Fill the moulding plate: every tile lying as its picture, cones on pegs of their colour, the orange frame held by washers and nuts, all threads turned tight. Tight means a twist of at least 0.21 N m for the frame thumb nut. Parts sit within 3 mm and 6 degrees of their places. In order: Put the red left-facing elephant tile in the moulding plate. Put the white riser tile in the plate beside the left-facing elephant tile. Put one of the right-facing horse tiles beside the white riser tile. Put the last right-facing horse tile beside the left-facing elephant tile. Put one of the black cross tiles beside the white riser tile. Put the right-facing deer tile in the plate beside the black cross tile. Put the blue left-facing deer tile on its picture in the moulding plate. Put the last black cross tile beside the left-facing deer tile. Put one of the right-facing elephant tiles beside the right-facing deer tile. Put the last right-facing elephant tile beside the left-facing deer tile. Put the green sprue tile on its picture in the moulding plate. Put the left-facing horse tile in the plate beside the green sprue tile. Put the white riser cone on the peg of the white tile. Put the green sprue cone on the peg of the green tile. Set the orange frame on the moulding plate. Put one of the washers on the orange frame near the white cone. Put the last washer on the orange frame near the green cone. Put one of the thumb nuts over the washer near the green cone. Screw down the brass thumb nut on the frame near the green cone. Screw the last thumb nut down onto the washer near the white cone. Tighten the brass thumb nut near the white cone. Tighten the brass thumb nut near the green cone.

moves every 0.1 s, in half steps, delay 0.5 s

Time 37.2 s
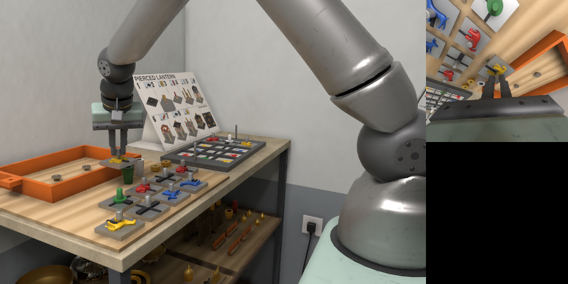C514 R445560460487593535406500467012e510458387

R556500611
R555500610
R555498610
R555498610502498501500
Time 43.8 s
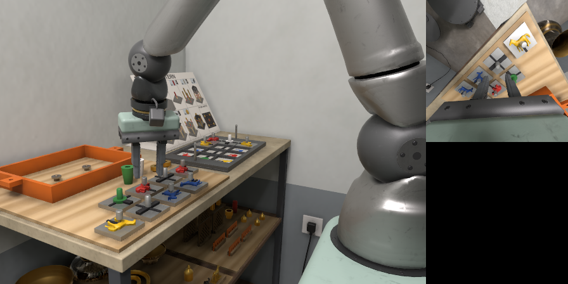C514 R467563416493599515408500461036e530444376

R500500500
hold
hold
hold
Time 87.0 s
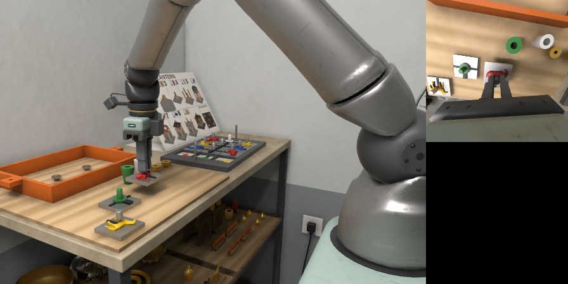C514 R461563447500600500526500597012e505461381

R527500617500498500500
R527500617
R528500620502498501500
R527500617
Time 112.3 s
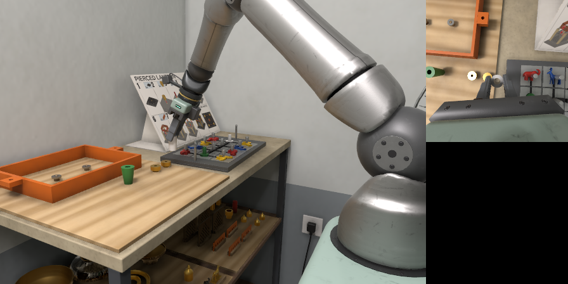C514 R474562508462591515538501592026e517471421

R576496600502534501500
R574494599500534500500
R573494598501532498500
R567496592503528500500
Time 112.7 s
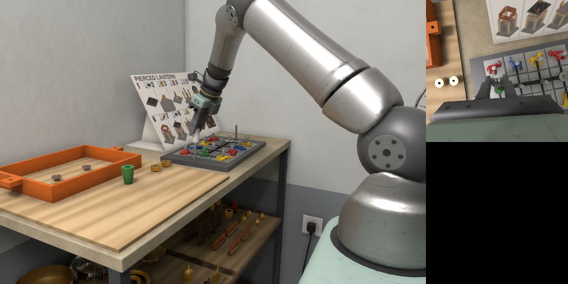C514 R490561531468592524560501580026e519480433

R555496578502524501500
R534500549502516501500
R515506520502506501500
R501508506
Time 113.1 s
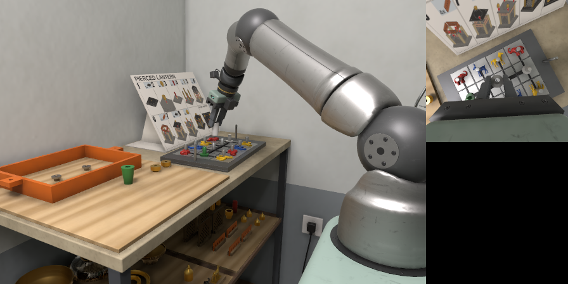C514 R507559553475592531579500562026e528494448

R500516503
hold
R498502499
hold
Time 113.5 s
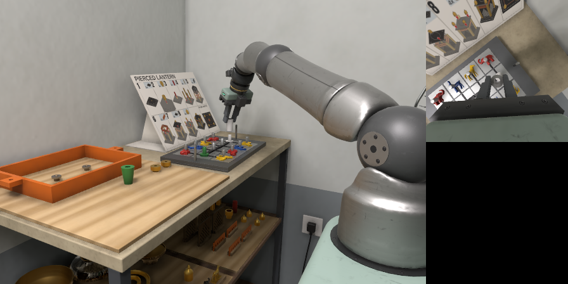C514 R518560567480591535587500549026e539507457

R500500500
hold
hold
R500504500
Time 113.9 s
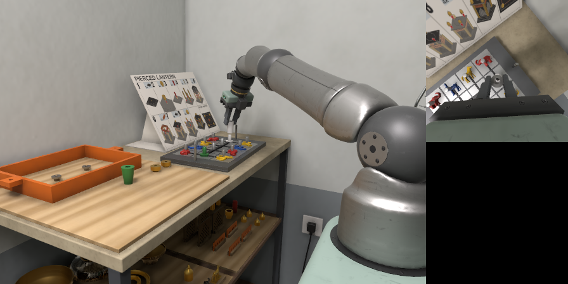C514 R518562568480591535587500549026e538508457

R502510501
R502518501
R500522500
R498526499
R500526500
R500520500
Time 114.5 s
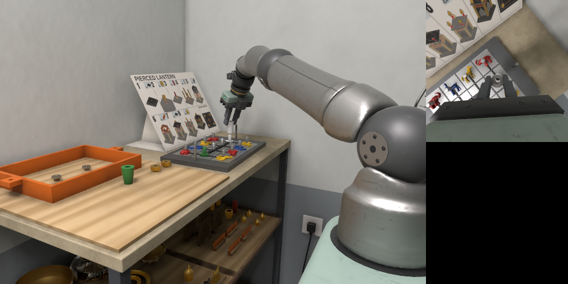C514 R518563568480591535587500549026e538508457

R500510500
R500504500
hold
hold
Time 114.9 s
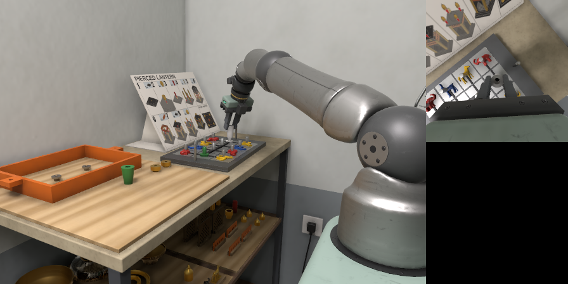C514 R518568568480591535587500549026e537510457

R500502500500502500518
hold
hold
hold
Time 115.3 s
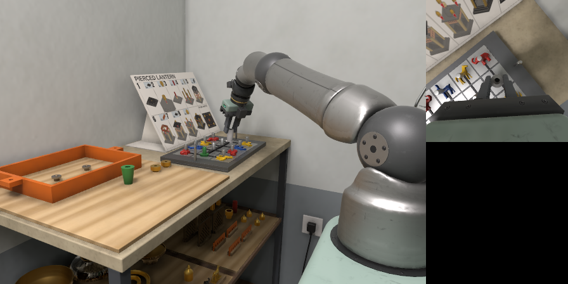C514 R518570568480591535587500549026e537510457

R500494500500498500510
R500484500
R494464491
R483444476498496499500
R466444451495490497500
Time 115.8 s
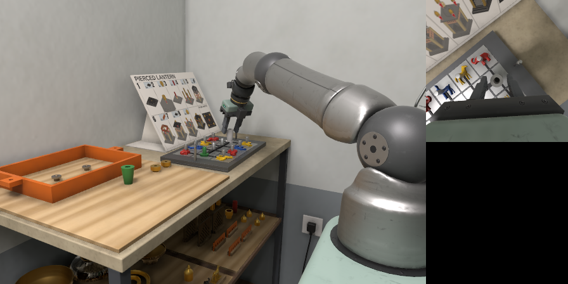C514 R518570568480591536588500548044e537510457

R448466424492486494500e438432446
R435484402490482493500e427430431
R430494394490482493500
R431500393490482493500
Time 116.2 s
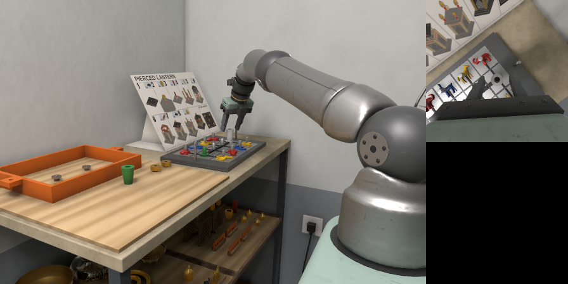C514 R517564566480591535587500549054e535504455

R430502394490480490500
R430500394490480490500
R430500394491480491500
R430500394491480491500
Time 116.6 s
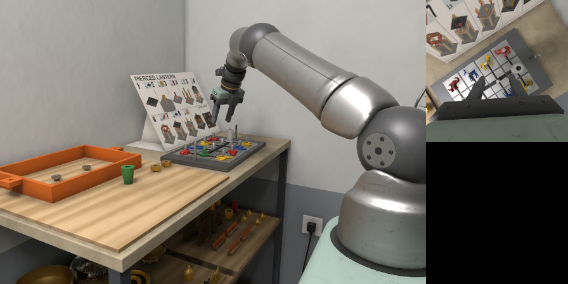C514 R505558548480594528580500559054e521489441

R429500393490480490500
R430502394490482490500
R430500394493482490500e466486434
R429500396493480490500e469488434
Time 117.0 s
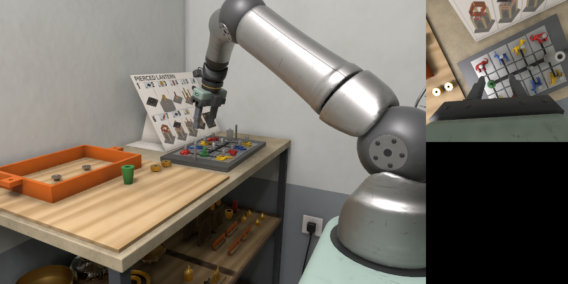C514 R489558525482597518571500571054e512479425

R429500396493480490500e474490440
R432502395493480490500e477494439
R430502394494480491500
R433500401494482491500
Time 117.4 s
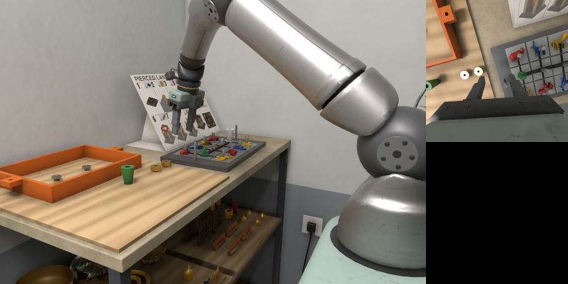C514 R474558501487599510560500580054e504473410

R442504410494484491500
R456516434497488493500
R477532464498494496500
R492538487
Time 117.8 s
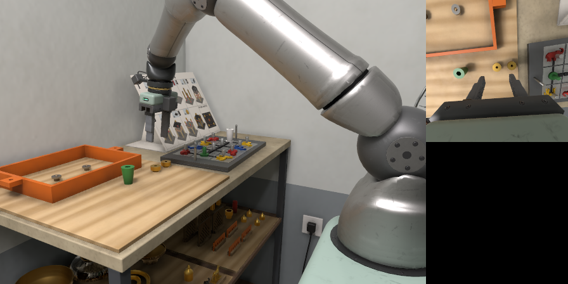C514 R458558477494600503546500589054e499472396

R498530496
R500514500
R500506503
hold
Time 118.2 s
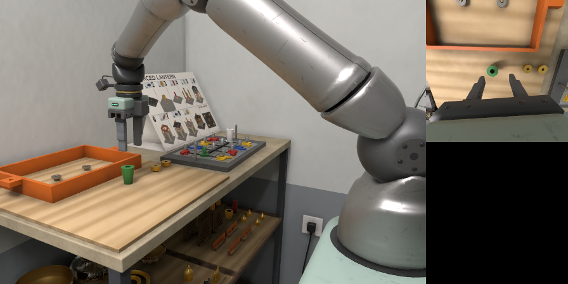C514 R446560460499600501536500593054e495473389

hold
hold
hold
R501506498500498500500
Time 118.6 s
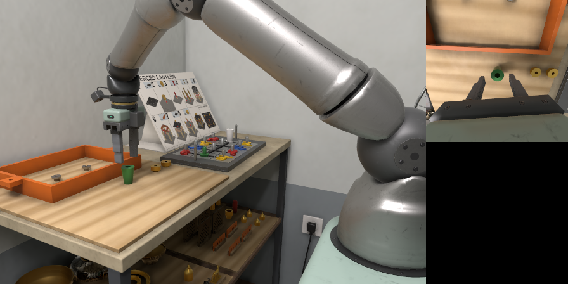C514 R446566459500600500536500593054e494475389

R501514498
R500526500
R500534500
R500530500
R500518500500500500460
R500508500500500500460
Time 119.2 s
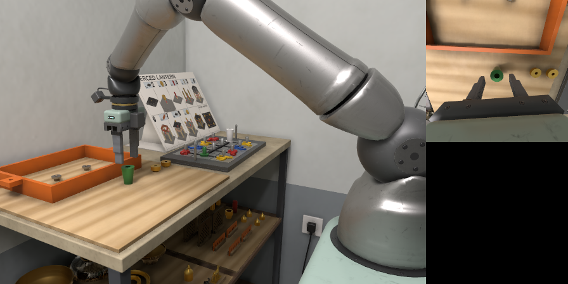C514 R446567459500600500535500594054e494475389

R500502500500500500460
R500500500500500500490
R500498500500500500490
R500492500500500500490
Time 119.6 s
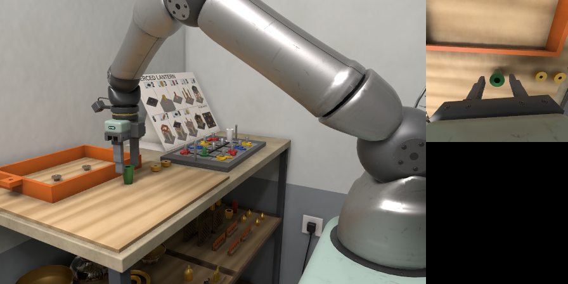C514 R446573459500600500535500594054e492478390

R502478501
R505452506
R513428516
R534424541
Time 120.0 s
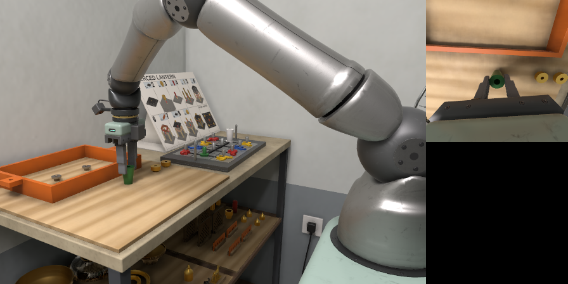C514 R446573459500600500535500593032e492478390

R553434567
R567458585
R573482591
R575496595
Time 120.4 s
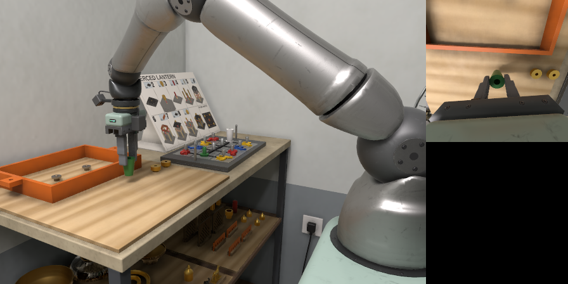C514 R448563461500600500535500593032e495474390

R575500595
R575500595
R575500595
R575500595
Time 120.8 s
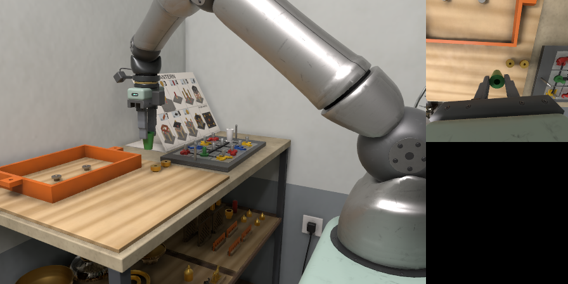C514 R462553478500600500535501593032e501471400

R574502592
R567506582
R553514567
R532528542
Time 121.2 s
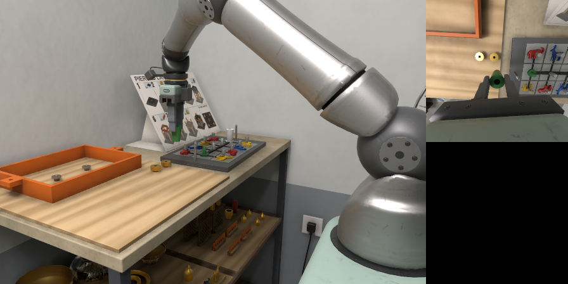C514 R478553499500600499536501593032e506476416

R514540518
R504532505
R500520500e491508496
hold
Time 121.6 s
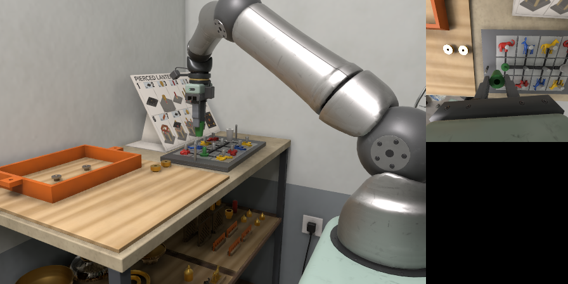C514 R493555518500600499536501593032e514483431

R498502499
hold
hold
hold
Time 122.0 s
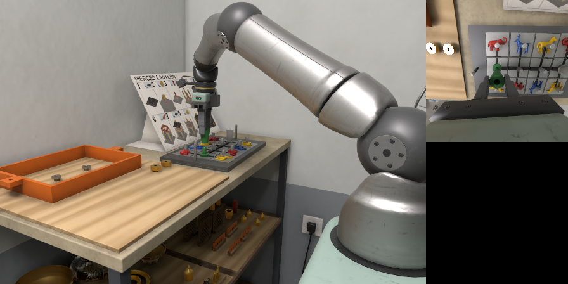C514 R495562520500600500536501593032e513487433

R499504502
R499510502
R499518502
R500524500
R500528500
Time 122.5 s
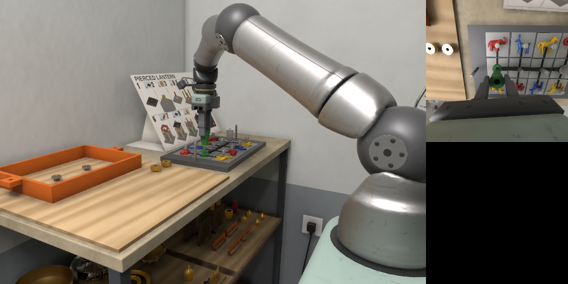C514 R495562520500600500536500593032e513487433

R500526500
R500520500
R500512500
hold
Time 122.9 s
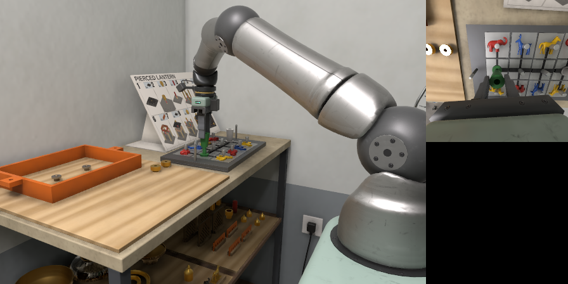C514 R495566520500600500536500593032e512489434

R500502500
hold
hold
R500502500500500500516
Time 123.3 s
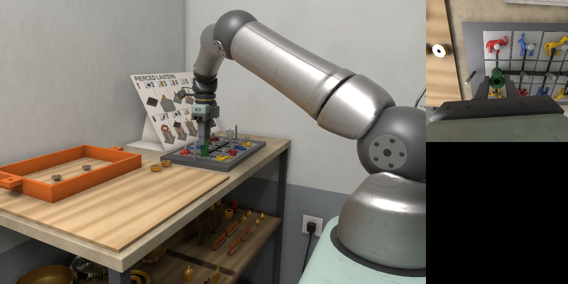C514 R495570520500600500536500593032e512490434

hold
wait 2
R500492500
R500482500
R493468495502492501500
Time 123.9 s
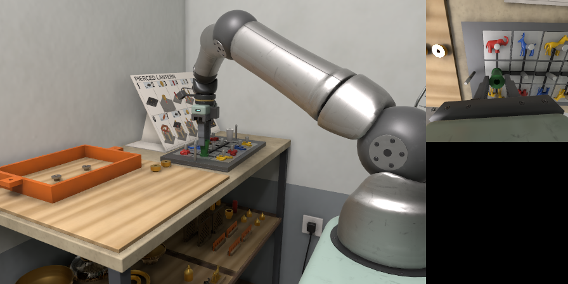C514 R495570520500600500535500593048e512490434

R483452490499480504500
R465456477497464508500
R447476465495444511500
R431494451492430514500
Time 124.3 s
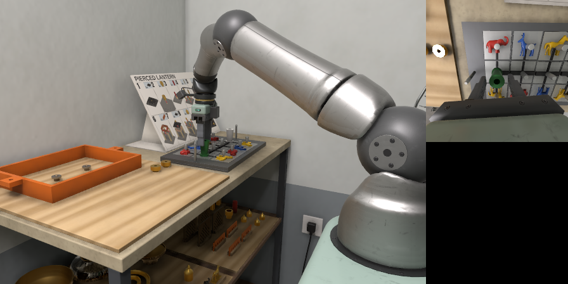C514 R495569520500600500536500593048e512489434

R432498444490426515500
R434500438488426514500
R436500435486426512500
R441500431484426508500
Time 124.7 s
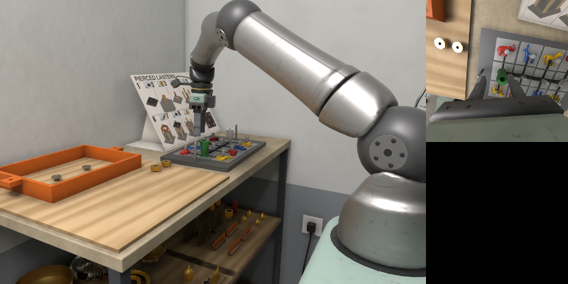C514 R487561515495600497508503600048e513484431

R449500427484426506500
R453502425482426504500
R459500427482428502500
R465500429481428499500
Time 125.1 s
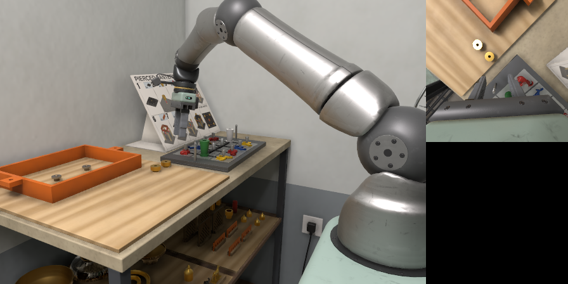C514 R472560502490598483452510587048e512484430

R472500429482428497500
R479500433483428493500
R484500437484428491500
R489500443485428490485
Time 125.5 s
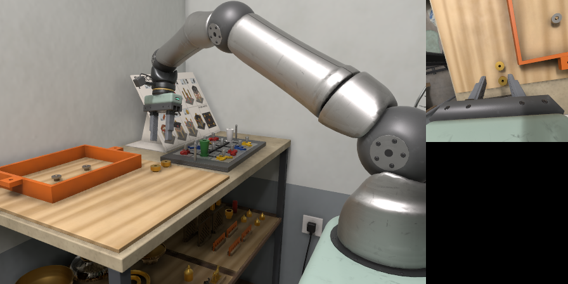C514 R461560485501595467412517545048e508488429

R491498450489428487500
R493500458490430486500
R494500467492430484500
R495500477494430484500e463508445
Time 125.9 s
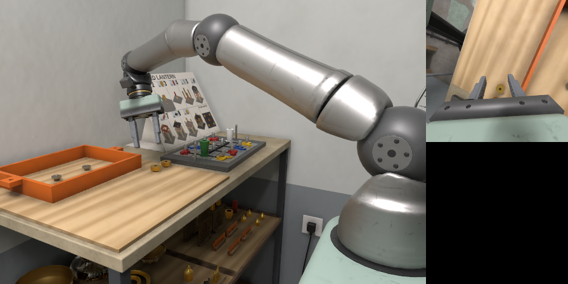C514 R456560470526589463403524489048e500494425

R492500484498430482500e466502441
R487500491500430483500
R483498500502430484500
R475498507504430483500
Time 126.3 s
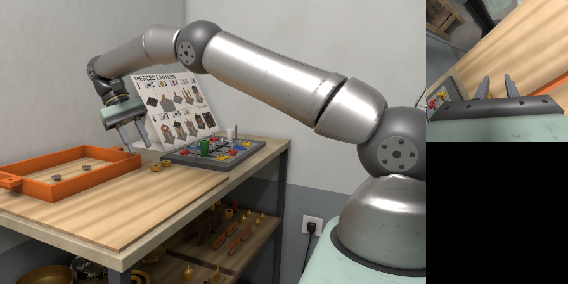C514 R455560461552582478427530439033e493497416

R466498513509430484500
R458500517510430485500
R448500517511430488500
R442500520511434491500
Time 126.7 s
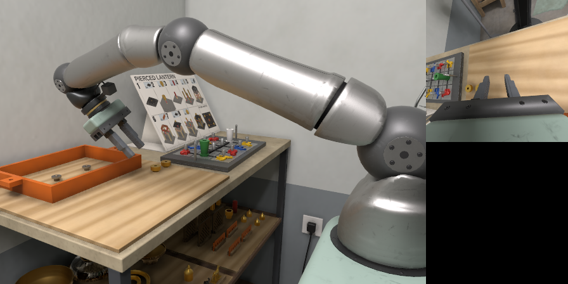C514 R452560459566574511474536411033e487496404

R441500517512442494500
R452508512510456497500
R471520506506476499500
R489528502
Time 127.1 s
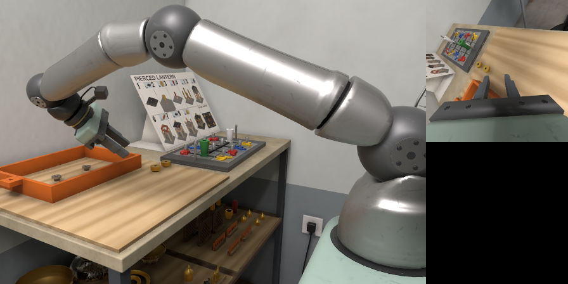C514 R442560462558565550527542414033e484493392

R497526500502498501500
R500516500
hold
hold
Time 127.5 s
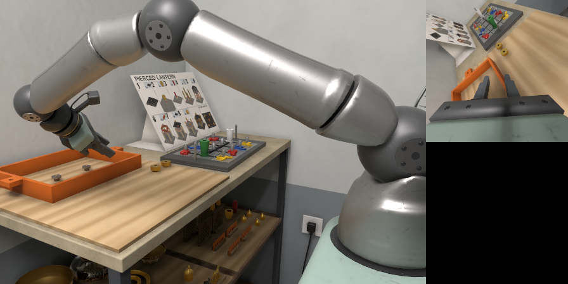C514 R432562465540559570555546430033e483491386

R502500501
hold
hold
hold
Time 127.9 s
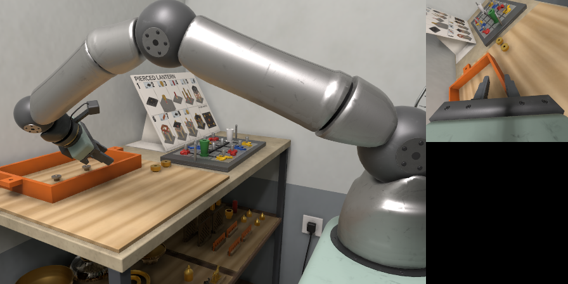C514 R432565465539558571556547431033e482493385

R502508501
R500516503
R500532503
R500544500
R500540500
R500528500
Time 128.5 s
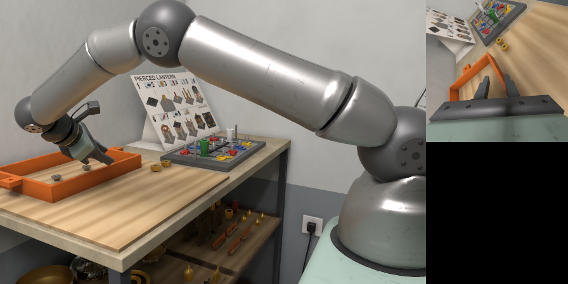C514 R432566465539558571556547431033e482493385

R500520500
R500514500
R500506500
R500506500
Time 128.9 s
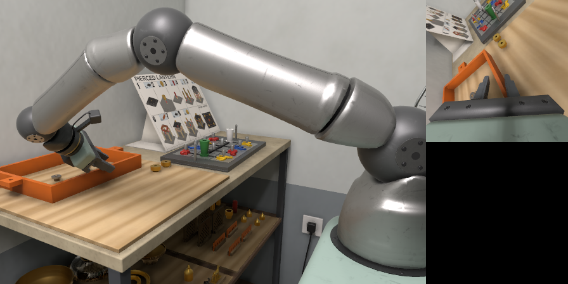C514 R432573465539558571556546431033e480498386

hold
R500506500500500500492
hold
R500504500499500502492
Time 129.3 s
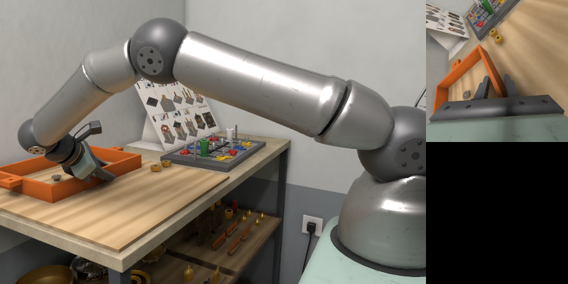C514 R432577465539558571556547431033e480499386

hold
R500502500500500500492
hold
R502498501
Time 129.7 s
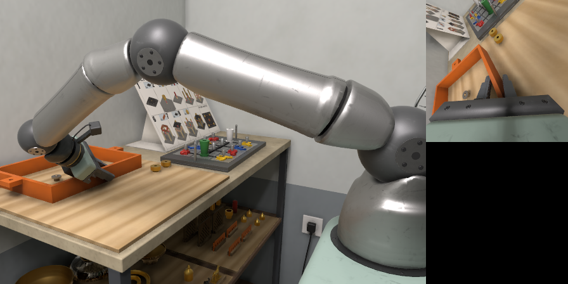C514 R432577465539558571556547431025e480500386

R502494501
R502488501
R500482500
R499480502
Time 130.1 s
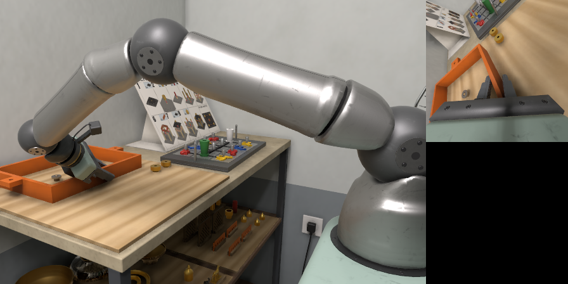C514 R432577465539559571557545432024e480500386

R497482500
R497480500
R496476499
R496468499505500511500
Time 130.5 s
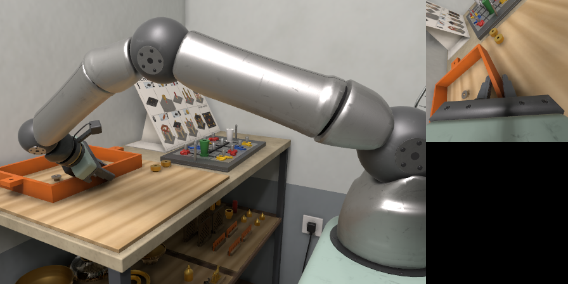C514 R433576465540559570558544431024e480499387

R497460498506500512500
R497456498
R497460498506500509500
R497466500
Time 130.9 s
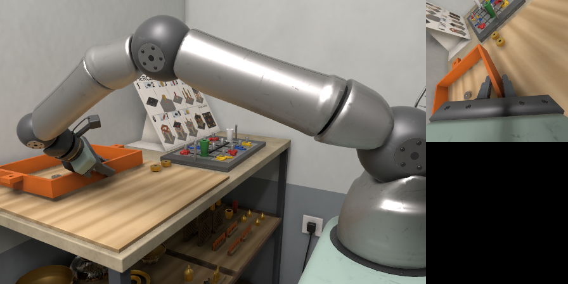C514 R433573465541559570558543431024e481498387

R499476502
R499486502
hold
R498494499506500509500
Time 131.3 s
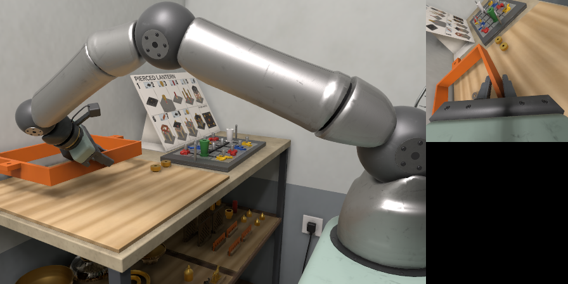C514 R432566465539559571557545431024e483493386

hold
R497494498
hold
hold
